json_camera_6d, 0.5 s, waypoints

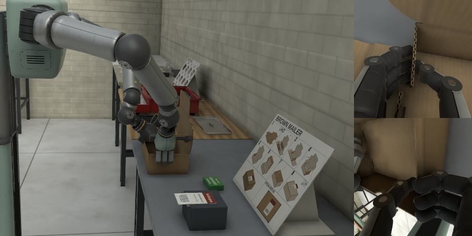R -58 148 1662, -13 65 75, 11 76 -65, 0, tips 0 0 145, 23 10 105, 0 10 105, -23 10 105. L -40 127 1880, 73 59 36, 27 24 -93, 0, tips 0 7 144, 23 -8 148, 0 -8 146, -23 -8 145. Base. Camera 1415, 5 -97 -24
{"right": {"position": [-0.058, 0.148, 1.662], "rotation": [0.986, 0.002, 0.166, 0.107, 0.756, -0.646], "gripper": 0.000, "thumb": [0.000, 0.000, 0.145], "index": [0.023, 0.010, 0.105], "middle": [0.000, 0.010, 0.105], "ring": [-0.023, 0.010, 0.105]}, "left": {"position": [-0.040, 0.127, 1.880], "rotation": [0.636, -0.772, -0.021, 0.265, 0.244, -0.933], "gripper": 0.000, "thumb": [0.000, 0.007, 0.144], "index": [0.023, -0.008, 0.148], "middle": [0.000, -0.008, 0.146], "ring": [-0.023, -0.008, 0.145]}, "base": [0.000, 0.000, 0.000]}

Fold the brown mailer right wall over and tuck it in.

{"right": {"position": [-0.060, 0.163, 1.666], "rotation": [0.986, 0.011, 0.167, 0.134, 0.541, -0.830], "gripper": 0.000, "thumb": [0.000, 0.002, 0.144], "index": [0.023, 0.012, 0.109], "middle": [0.000, 0.014, 0.111], "ring": [-0.023, 0.012, 0.108]}, "left": {"position": [-0.041, 0.136, 1.882], "rotation": [0.603, -0.797, -0.042, 0.266, 0.251, -0.931], "gripper": 0.000, "thumb": [0.000, -0.019, 0.128], "index": [0.023, 0.010, 0.139], "middle": [0.000, 0.007, 0.140], "ring": [-0.023, 0.006, 0.140]}, "base": [0.000, 0.000, 0.001]}
